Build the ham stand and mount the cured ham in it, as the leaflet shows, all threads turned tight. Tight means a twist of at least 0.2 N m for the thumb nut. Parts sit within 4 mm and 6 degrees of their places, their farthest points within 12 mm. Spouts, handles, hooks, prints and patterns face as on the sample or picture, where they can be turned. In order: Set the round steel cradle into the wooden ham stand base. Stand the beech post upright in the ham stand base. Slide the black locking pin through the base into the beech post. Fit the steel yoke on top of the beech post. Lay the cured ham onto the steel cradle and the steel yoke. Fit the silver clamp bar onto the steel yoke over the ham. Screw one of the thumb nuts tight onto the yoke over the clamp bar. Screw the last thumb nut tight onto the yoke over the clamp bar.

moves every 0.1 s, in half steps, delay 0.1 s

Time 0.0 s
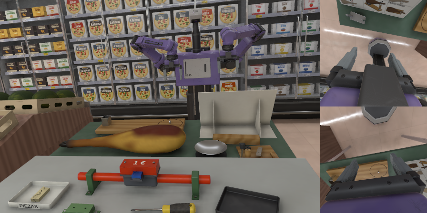C517 R517579670500600500598500480094e460517730 L599569634500600500402500519094e662515690

hold
R500496500 L500496500
R500486500e500486500 L500486500e500486500
R500472500e500472500 L500472500e500470500
R500456500e500456500 L499456502e500456500
R499444502e501450503 L499444502e499448502
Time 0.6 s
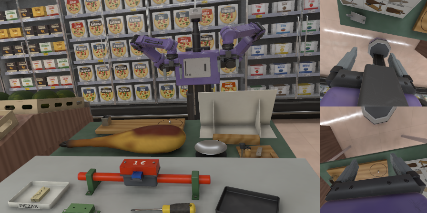C517 R517577669500600500598500480094e460515730 L599566634500600500402500519094e662513690

R500438500e501446503 L499438502e497446503
R500442500e502448501 L500442500e499448502
R500450500e500450500 L500448500e500450500
R500452500e500450500 L501452498e500452500
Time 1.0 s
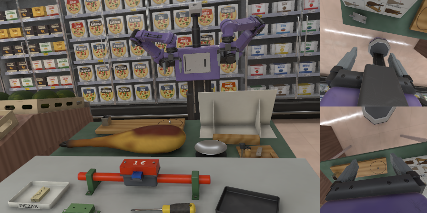C517 R517565670500600500598500480094e460503730 L599555634500600500402500519094e661501691

R500452500e500452500 L501452498e500450500
R500450500e500452500 L500452500e500452500
R499452502e500452500 L499452502e500452500
R499454502e500452500 L499454502e500452500
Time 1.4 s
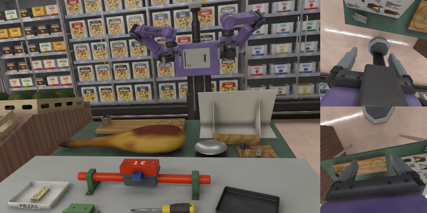C517 R517557669500600500598500480094e460495730 L599546634500600500402500519094e661492691

R500452500e500452500 L500452500e500452500
R500454500e500452500 L500452500e500452500
R500452500e500452500 L500452500e500452500
R500458500e499454497 L500458500e503454499
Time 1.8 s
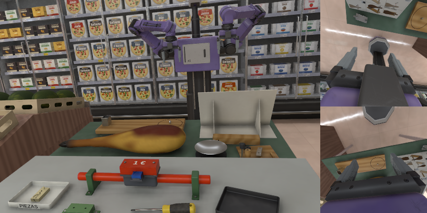C517 R517548670500600500598500480094e460486731 L599537634500600500402500519094e661484691

R500468500e497460497 L500468500e503460497
hold
hold
hold
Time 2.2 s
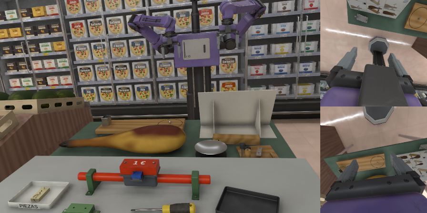C517 R517543670500600500598500480094e460481730 L599532634500600500402500519094e662479690

hold
hold
hold
B502500500
B508500502
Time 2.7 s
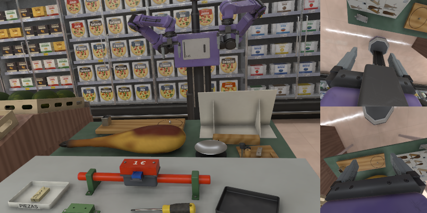C517 R517543670500600500598500480094e460481730 L599532634500600500402500519094e662479690

B518500504
B528500507
B538500508
B546500510
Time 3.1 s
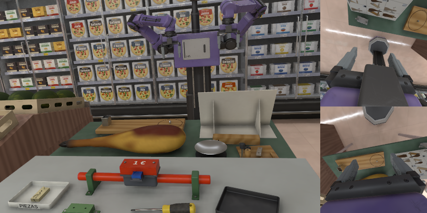C517 R517543662500600499598500481094e458481718 L599532627500600499402500518094e661479681

B553501512
B559501514
B564501514
B568501513
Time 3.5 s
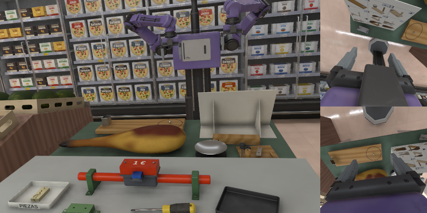C517 R516543636500600500599500485094e456481690 L600532605500600500401500515094e659479661

B571501515
B572501515
L501500498 B571501515
R502498501 B570501515
